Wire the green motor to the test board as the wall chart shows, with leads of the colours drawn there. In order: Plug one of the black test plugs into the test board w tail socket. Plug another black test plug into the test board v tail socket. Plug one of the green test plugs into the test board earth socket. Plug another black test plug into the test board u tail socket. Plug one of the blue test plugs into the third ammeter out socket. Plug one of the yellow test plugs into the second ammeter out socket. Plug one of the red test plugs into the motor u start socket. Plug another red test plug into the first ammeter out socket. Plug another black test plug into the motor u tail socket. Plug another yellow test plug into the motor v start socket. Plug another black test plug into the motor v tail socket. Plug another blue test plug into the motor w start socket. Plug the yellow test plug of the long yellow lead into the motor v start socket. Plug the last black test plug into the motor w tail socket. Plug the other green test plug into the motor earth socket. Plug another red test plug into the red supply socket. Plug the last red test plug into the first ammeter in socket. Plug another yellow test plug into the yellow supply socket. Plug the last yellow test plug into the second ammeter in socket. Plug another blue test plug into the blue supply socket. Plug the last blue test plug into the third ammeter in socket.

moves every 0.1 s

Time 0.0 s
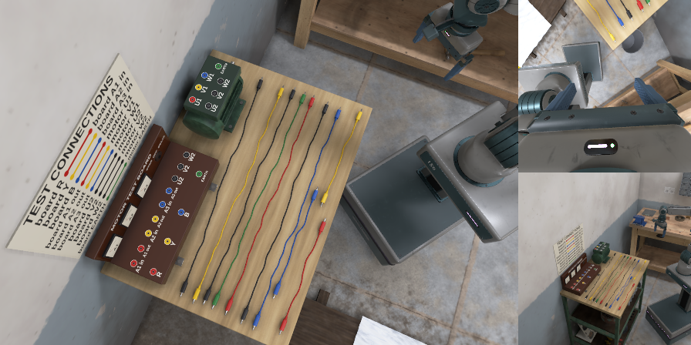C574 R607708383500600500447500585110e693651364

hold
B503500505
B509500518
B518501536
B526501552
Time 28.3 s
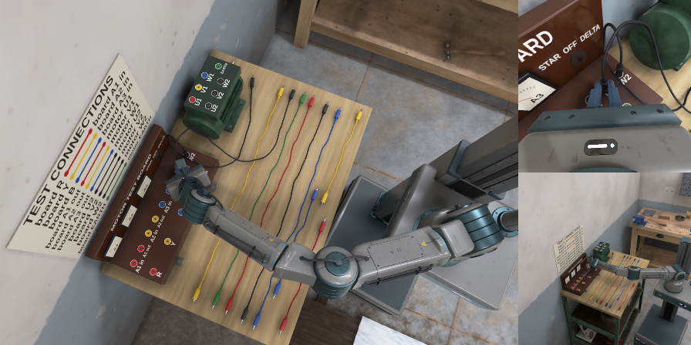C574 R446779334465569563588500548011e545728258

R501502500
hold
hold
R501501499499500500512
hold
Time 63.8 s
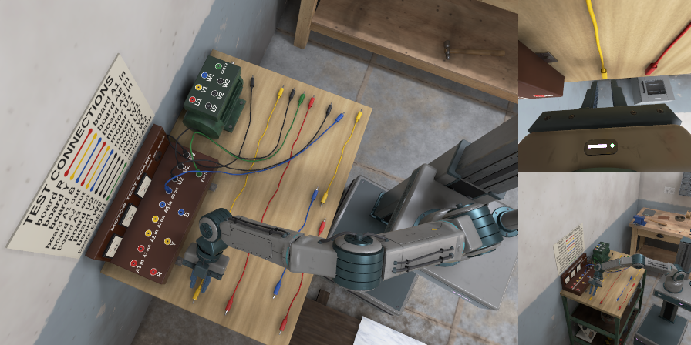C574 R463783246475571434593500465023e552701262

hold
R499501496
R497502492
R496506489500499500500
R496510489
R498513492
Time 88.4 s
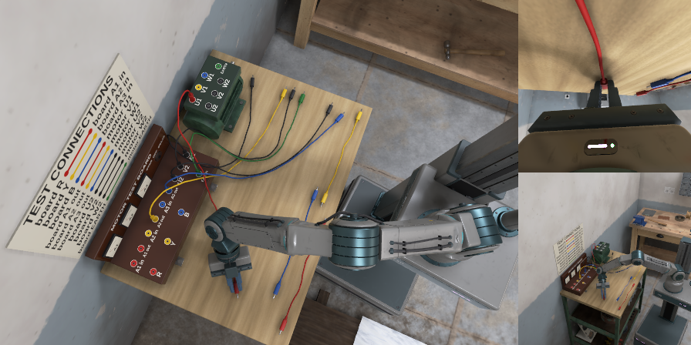C574 R489790246516570431597500522011e550700271

R494474502504497501500
R487472505509494502500
R481476508514491504500
R476483511518488506500
R474488514522486508500
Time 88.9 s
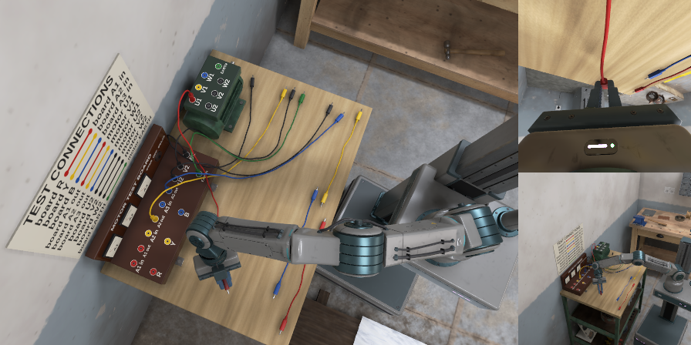C574 R481778250519584449594500535011e551699268

R476490515523485510500
R480490516523484511500
R481490518522484513500
R480490519521484514500
R476489518520485515500
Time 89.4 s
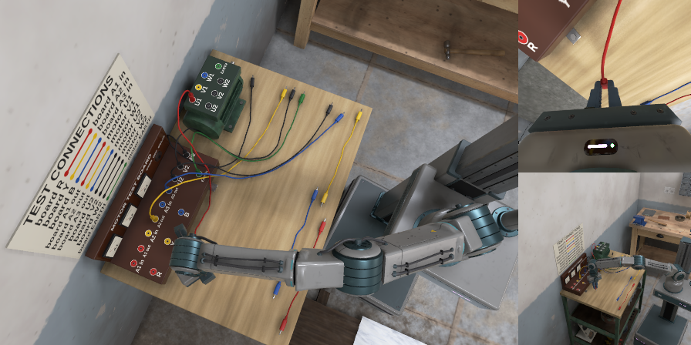C574 R470774258508599487581500558011e552702259

R472490518520485516500
R466491517519484517500
R461490517518484519500e504504484
R455489516516484520500e501508488
R451489514515484521500
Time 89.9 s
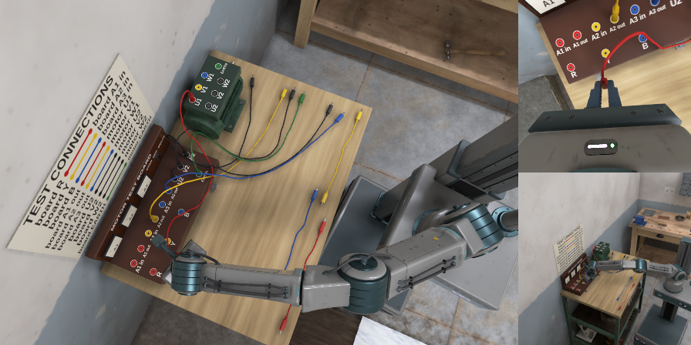C574 R450768267471593521559500581011e554704252

R447492514514485521500
R447494512512485521500
R454500509509488518500
R466507507506491514500
R480513505504494508500
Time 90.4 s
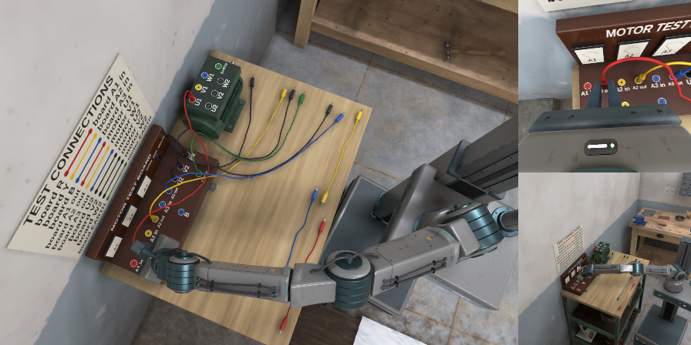C574 R425766273437573527539500592011e549714254

R491515503502497504500
R497513501
R500508500
hold
hold
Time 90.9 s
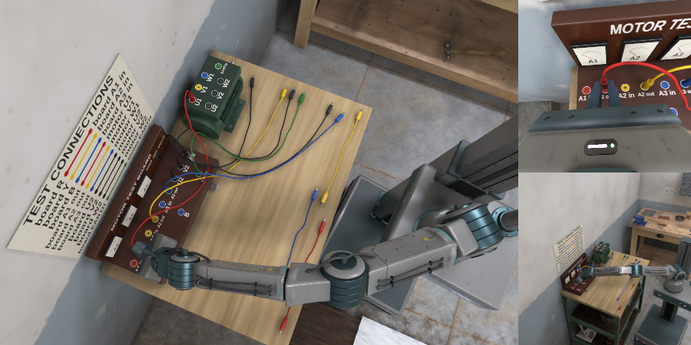C574 R422772273434570526537500593011e548717254

R500500500
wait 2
R500502500
R500503500
R500504500
R500506500
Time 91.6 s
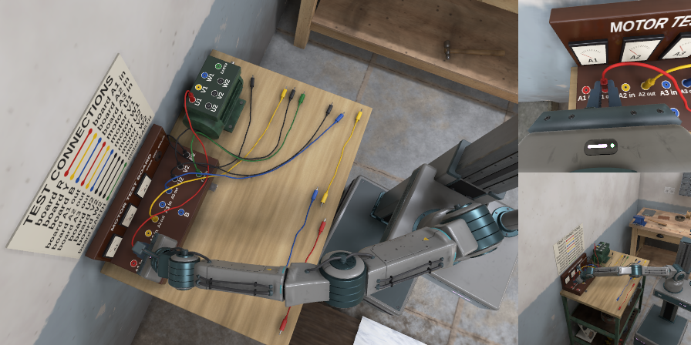C574 R422773273434570526537500593011e548718254

R500510500
R500512500
R500513500
R501516500
R501516500
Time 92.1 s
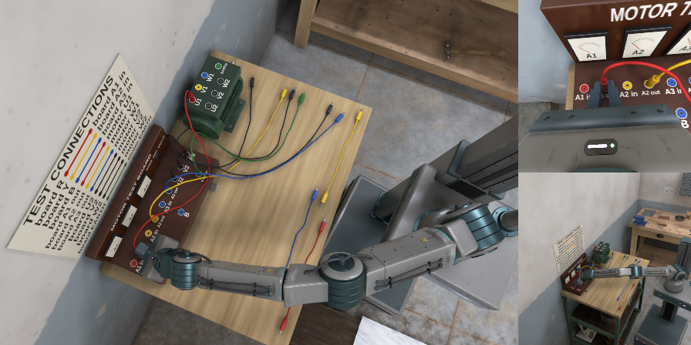C574 R422777273433569526536500593011e547720253

R500517500
R500515500
hold
R501507500
R501502500
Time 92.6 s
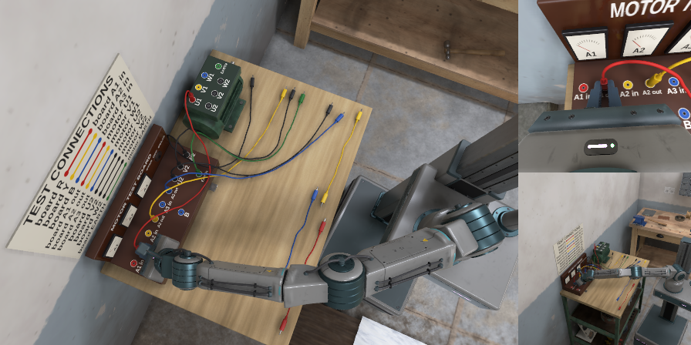C574 R422778273432569526537500593011e547721253

R501501500
hold
hold
R501501500500500499512
hold
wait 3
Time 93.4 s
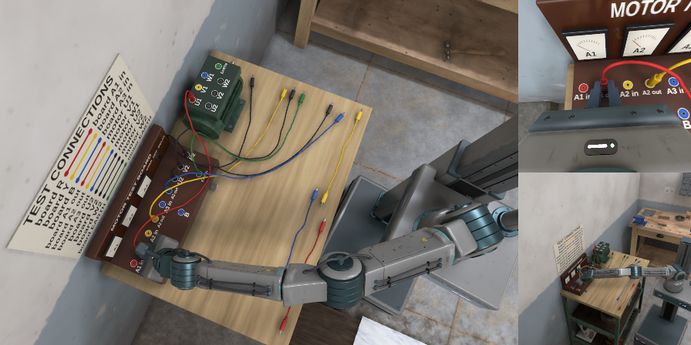C574 R422778273434570526537500593022e547721254

hold
hold
hold
hold
hold
R503495499
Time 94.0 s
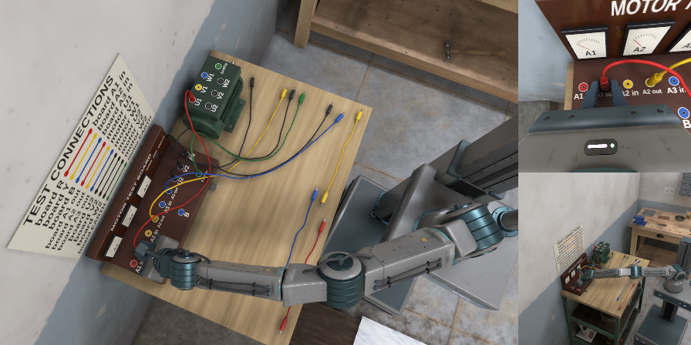C574 R422778273434570526537500593023e547721254

R506490498
R512483497499500500500
R517479499499499499500
R526480507498496496500
R534486518498493492500
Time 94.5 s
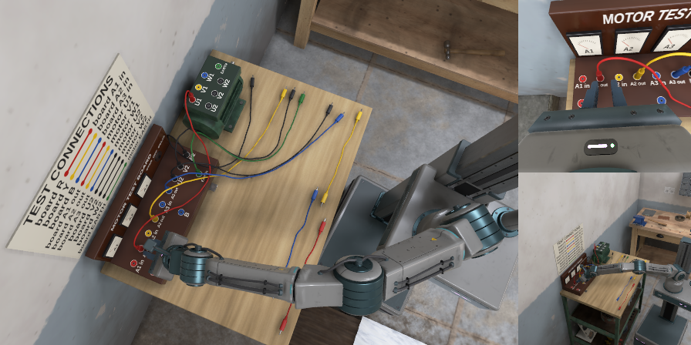C574 R432769274436573522532500595023e553706251

R541494531497490488500
R547502538496487484500
R550504541496485482500
R551504542497484482500
R551504542498483482500e512479544
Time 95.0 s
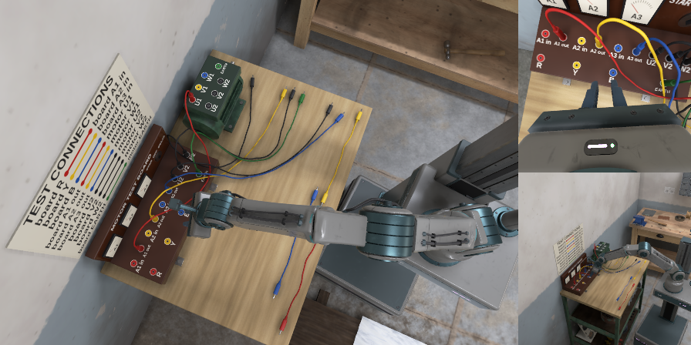C574 R457769295455589503505499600023e561683275

R551504543498483481500e510486537
R551504543499484481500
R552504544501484482500
R552504544503484482500
R551503544504484482500
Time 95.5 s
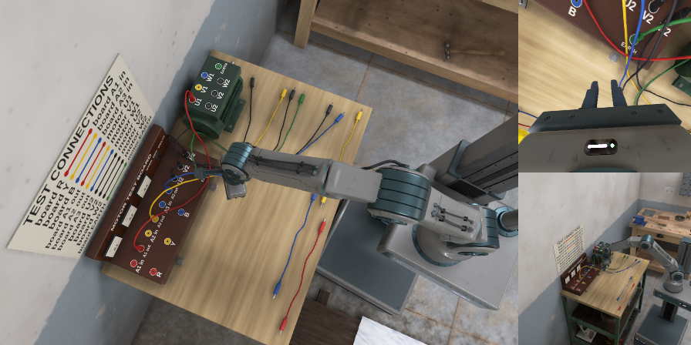C574 R484771318486599497474499597023e566676291

R550503544505484482500
R551503544505484482500
R551503544507484483500
R550503545508484484500
R551502544509484484500
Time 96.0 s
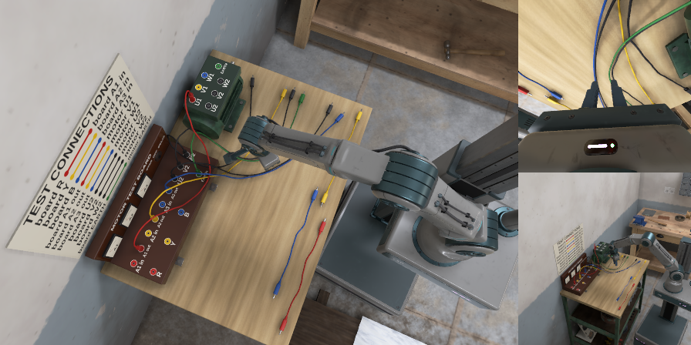C574 R508773339512599508448500586023e569675297

R551502545510484485500
R550502545511483485500
R550502545512484486500
R549501544513484487500
R549501543514483488500
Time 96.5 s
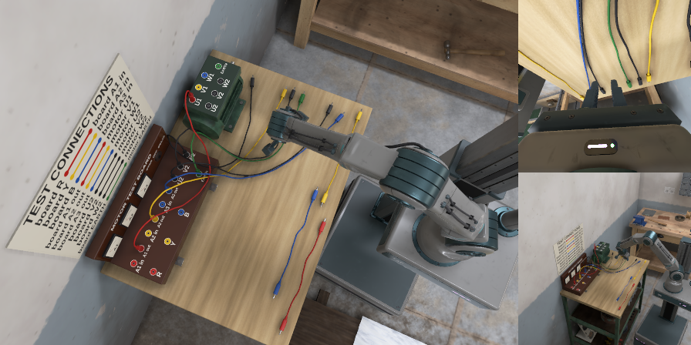C574 R537774366530588538423500563023e572672298

R549501543514484489500
R547503542514484490500
R541507536513486492500
R532511528511489494500
R519514518507494496500
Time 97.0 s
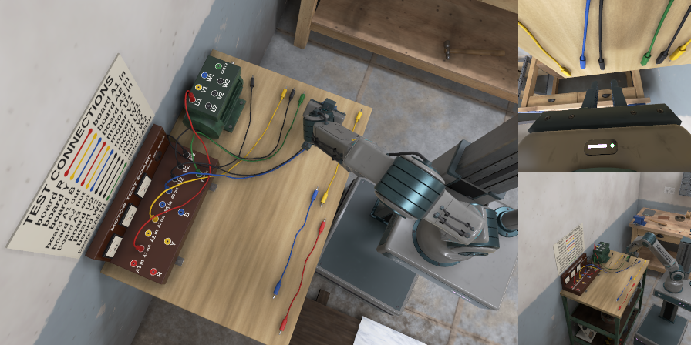C574 R558779384529572563409500542023e570673294

R509514509504497498500
R504510504
R501506501
hold
hold
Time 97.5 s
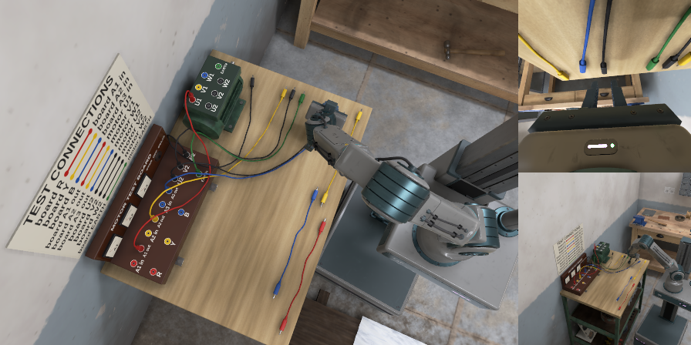C574 R559783386529571565409500541023e565677293

hold
R501505503
R502511506
R502516506500499500500
R501518503
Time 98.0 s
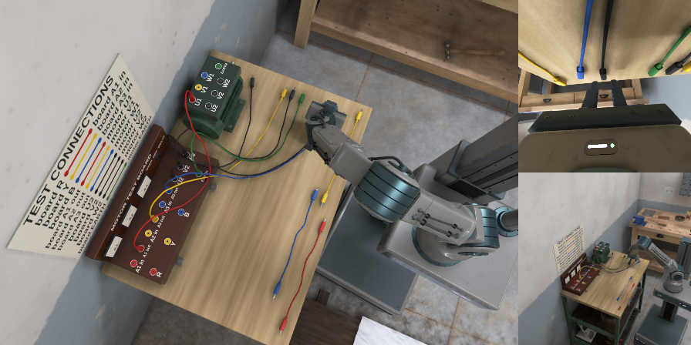C574 R560788388529571565408500540023e562681294

R501515501
R500509501
R500504500
hold
hold
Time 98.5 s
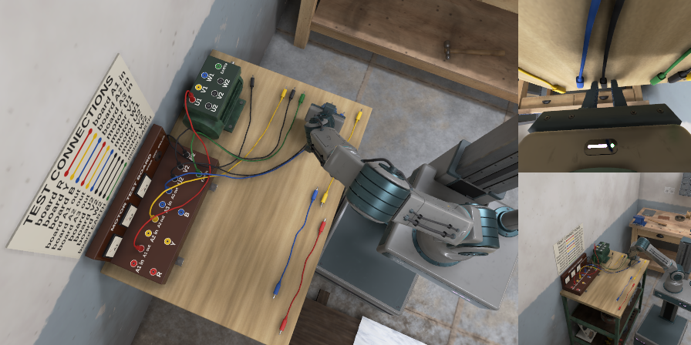C574 R560792388529571565408500540023e559685294

R500500500500500500487
hold
hold
hold
R500501500
R500505500
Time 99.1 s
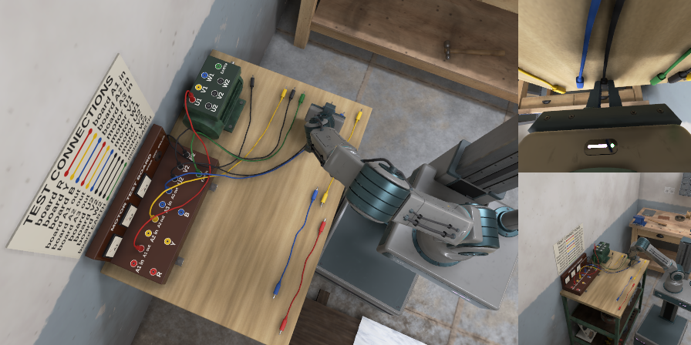C574 R560792388529571565408500540012e559685294

R500508500
hold
R501508500
hold
hold
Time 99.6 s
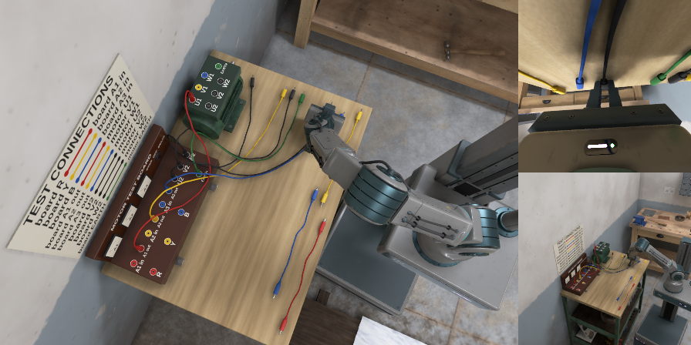C574 R560792388529570566409500540012e558686294

R501502500499500500494
R500496500498500500494
R498483499498501501494
R494470498497502502500
R484464497492504504500
